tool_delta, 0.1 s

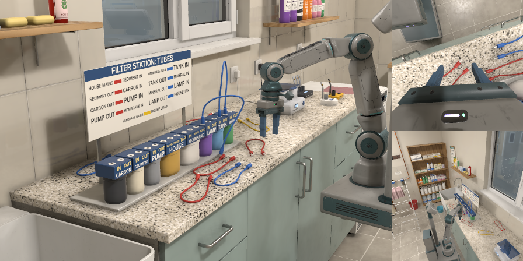R 261 529 1901, -4 100 -9, -68 -9 -73, 68. Base. Camera 1523, -1 26 96, 100 2 0

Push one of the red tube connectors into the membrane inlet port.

R491497505492522520483 B500500500
